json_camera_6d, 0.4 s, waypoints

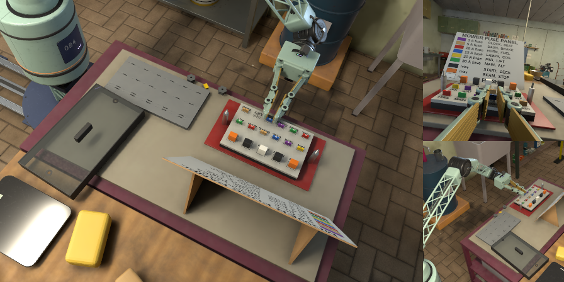R 184 -86 1068, -43 82 -38, -90 -41 15, 17. Base. Camera 1800, 8 -49 -87
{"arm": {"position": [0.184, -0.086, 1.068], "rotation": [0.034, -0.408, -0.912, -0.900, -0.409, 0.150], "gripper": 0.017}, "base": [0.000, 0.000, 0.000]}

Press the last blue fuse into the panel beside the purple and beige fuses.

{"arm": {"position": [0.182, -0.078, 1.081], "rotation": [0.030, -0.396, -0.918, -0.897, -0.415, 0.150], "gripper": 0.000}, "base": [0.000, 0.000, 0.000]}
